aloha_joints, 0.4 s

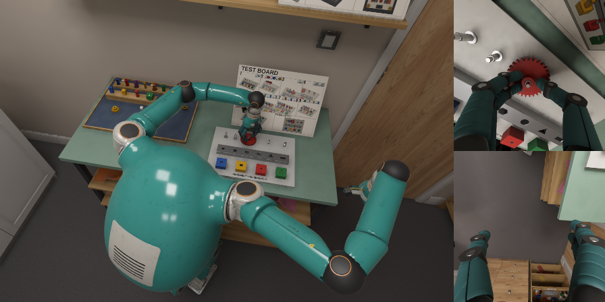R joints 104 141 -69 109 115 -99 -30, 272 -555 1013, 0 0 -100, 89 46 0, 126, tips 0 -75 146, 12 74 147, -12 74 147. L joints 114 27 -70 78 -93 93 41, 513 -64 843, 0 0 -100, 82 -58 0, 22, tips 0 20 145, 12 -19 146, -12 -19 146. Torso joints 373. Base. Camera -286 -327 1824, 54 25 -80, 49 -87 5
[1.982, 0.464, -1.228, 1.369, -1.623, 1.627, 0.711, 0.17, 0.000, 0.020, 0.145, 0.012, -0.019, 0.146, -0.012, -0.019, 0.146, 1.818, 2.453, -1.212, 1.900, 2.014, -1.719, -0.522, 1.00, 0.000, -0.075, 0.146, 0.012, 0.074, 0.147, -0.012, 0.074, 0.147, 0.373, 0.000, 0.000, 0.000]

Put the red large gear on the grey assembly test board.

[1.985, 0.464, -1.226, 1.369, -1.619, 1.630, 0.710, 0.28, 0.000, 0.026, 0.145, 0.012, -0.024, 0.146, -0.012, -0.025, 0.146, 1.818, 2.454, -1.212, 1.900, 2.014, -1.719, -0.522, 1.00, 0.000, -0.075, 0.146, 0.012, 0.074, 0.147, -0.012, 0.074, 0.147, 0.373, 0.000, 0.000, 0.000]
